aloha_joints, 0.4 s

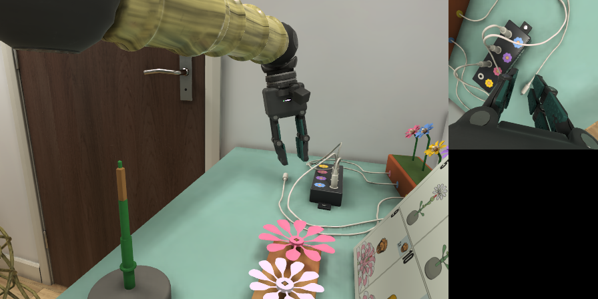R joints 90 8 86 77 78 84 153, 850 157 74, 21 -6 -98, -97 -12 -20, 32. Torso joints 595. Camera 756 -526 284, -8 95 -29, 100 9 2
[1.565, 0.145, 1.494, 1.336, 1.364, 1.473, 2.663, 0.28, 0.595]

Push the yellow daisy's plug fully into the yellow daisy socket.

[1.518, 0.123, 1.558, 1.217, 1.520, 1.532, 2.739, 0.28, 0.595]
